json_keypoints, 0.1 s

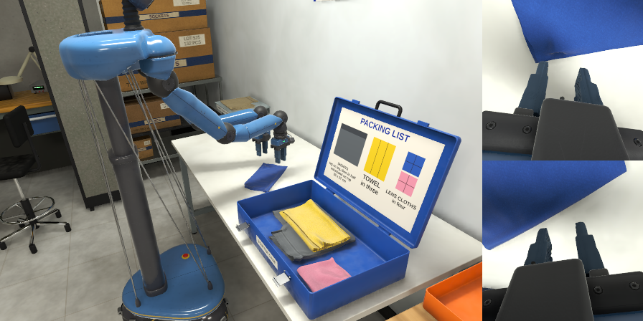R 624 -89 97, -2 -2 -100, 93 36 -2, 33. L 577 40 97, -2 -2 -100, -93 -36 2, 36. Base. Camera -82 -1482 850, 30 85 -43, 93 -36 -7
{"right": {"points": [625.8, -86.9, 216.8, 599.2, -98.5, 97.4, 648.3, -79.3, 96.3]}, "left": {"points": [578.7, 42.1, 216.8, 550.8, 30.0, 97.4, 603.0, 50.2, 96.3]}, "base": [0.0, 0.0, 0.000]}

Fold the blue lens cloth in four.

{"right": {"points": [641.4, -77.2, 217.5, 615.8, -92.0, 98.2, 662.2, -67.0, 96.8]}, "left": {"points": [584.4, 31.8, 216.3, 557.1, 16.5, 97.1, 606.5, 42.8, 95.5]}, "base": [0.0, -0.2, 0.000]}
